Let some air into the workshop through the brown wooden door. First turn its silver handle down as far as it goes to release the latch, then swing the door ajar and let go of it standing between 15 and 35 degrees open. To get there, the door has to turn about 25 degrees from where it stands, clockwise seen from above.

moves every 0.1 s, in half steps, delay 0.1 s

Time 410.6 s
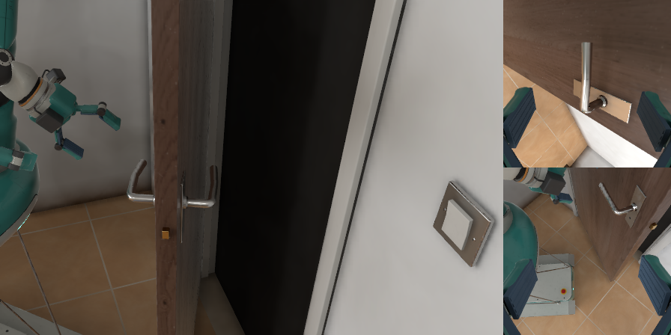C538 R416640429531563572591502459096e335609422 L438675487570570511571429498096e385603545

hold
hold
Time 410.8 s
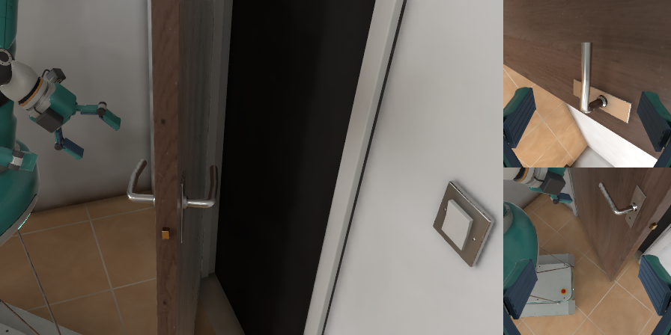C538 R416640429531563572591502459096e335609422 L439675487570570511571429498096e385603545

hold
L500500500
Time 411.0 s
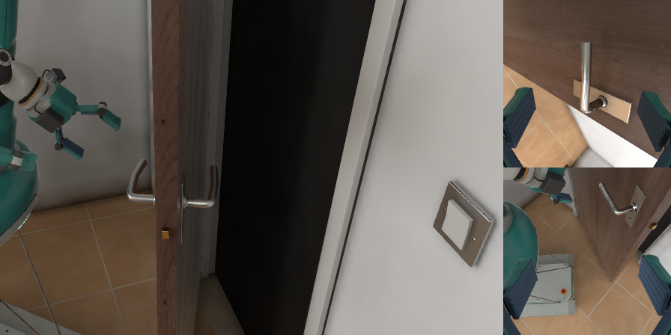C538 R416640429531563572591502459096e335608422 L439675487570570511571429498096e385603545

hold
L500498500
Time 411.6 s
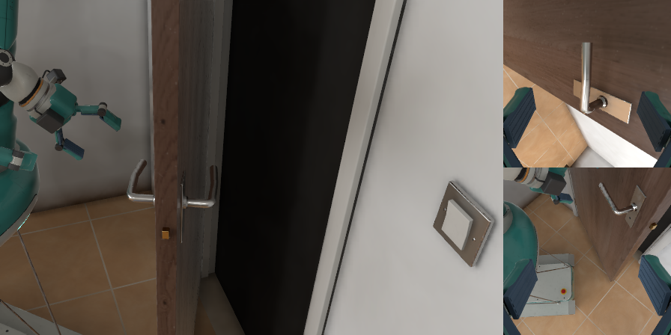C538 R416640429531563571591502459096e335608422 L439675487570570511571429498096e385603544

hold
hold
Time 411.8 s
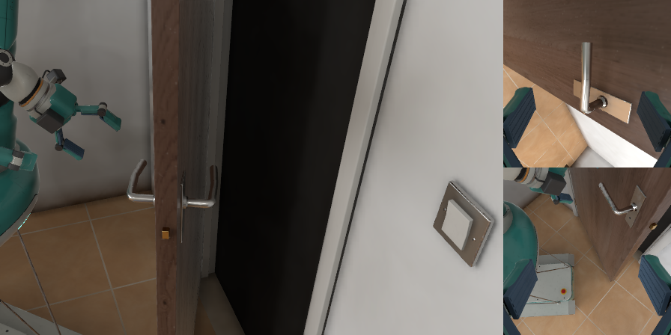C538 R416640429531563571591502459096e335608422 L439675487570570511571429498096e385603545

hold
hold
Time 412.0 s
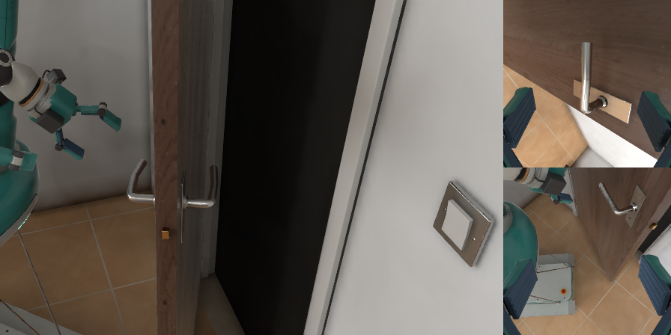C538 R416640429531563571591502459096e335609422 L439675487570570511571429498096e385603545

hold
hold
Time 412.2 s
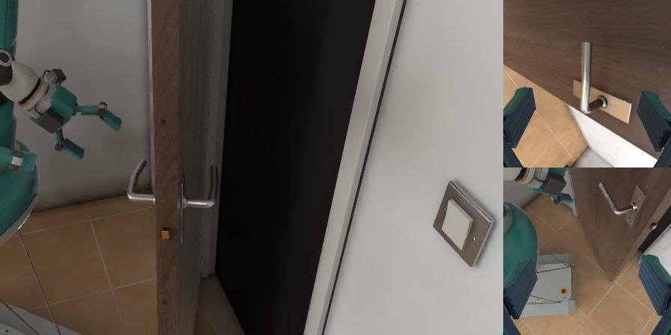C538 R416640429531563572591502459096e335609422 L439675487570570511571429498096e385603545

hold
hold
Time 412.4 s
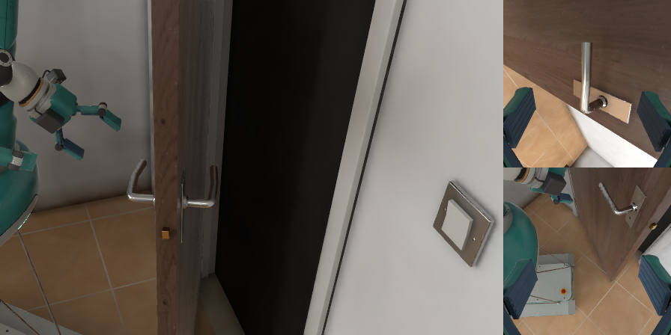C538 R416640429531563571591502459096e335609422 L439675487570570511571429498096e385603545

hold
hold
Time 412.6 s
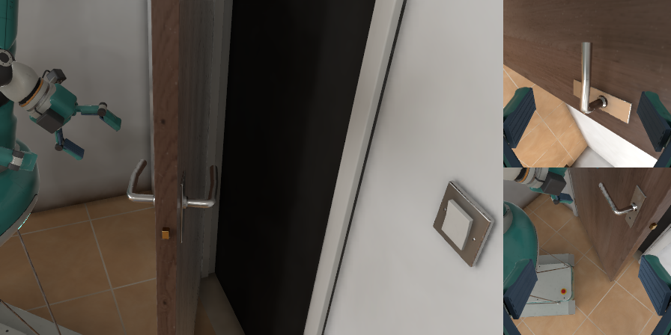C538 R416640429531563571591502459096e335609422 L439675487570570511571429498096e385603545

done
